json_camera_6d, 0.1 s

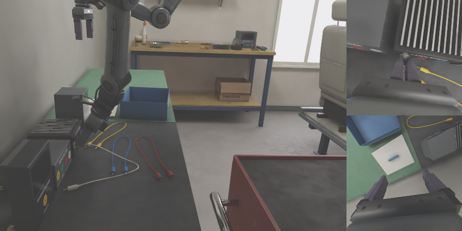R -398 -356 1364, -4 94 33, -20 32 -93, 94. L -325 92 1072, -57 79 23, -7 -33 94, 11. Base. Camera 511, 4 -94 -33
{"right": {"position": [-0.398, -0.356, 1.364], "rotation": [0.979, 0.105, -0.174, -0.199, 0.320, -0.926], "gripper": 0.094}, "left": {"position": [-0.325, 0.092, 1.072], "rotation": [-0.822, -0.515, -0.245, -0.073, -0.330, 0.941], "gripper": 0.011}, "base": [0.000, 0.000, 0.000]}

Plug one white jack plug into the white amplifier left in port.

{"right": {"position": [-0.400, -0.357, 1.364], "rotation": [0.979, 0.106, -0.173, -0.199, 0.319, -0.927], "gripper": 0.094}, "left": {"position": [-0.325, 0.093, 1.073], "rotation": [-0.812, -0.524, -0.258, -0.080, -0.338, 0.938], "gripper": 0.026}, "base": [0.000, 0.000, 0.000]}
